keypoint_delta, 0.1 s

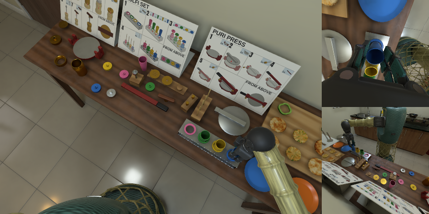R 319 924 164, 0 100 0, -63 0 -78, 39. Base. Camera 1043, -1 93 38, 100 1 0

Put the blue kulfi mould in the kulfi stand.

R500521498498500498504500505 B500500500
